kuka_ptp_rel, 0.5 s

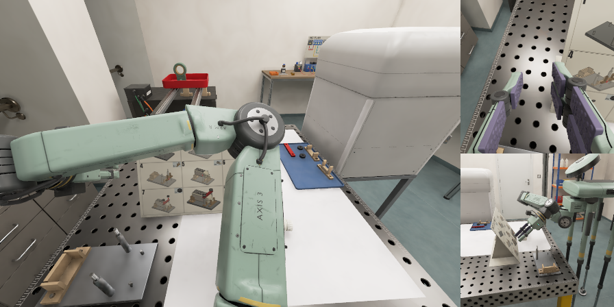R joints 14 116 -68 125 -105 101 98, 587 331 213, 74 17 -65, 22 -97 0, 35. Torso joints 606. Base. Head 0 34. Camera 244 0 504, 83 0 -56, 0 -100 0

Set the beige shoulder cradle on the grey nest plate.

PTP_REL {A1 21.19, A2 -7.75, A3 18.85, A4 10.92, A5 8.93, A6 0.17, A7 -13.10}
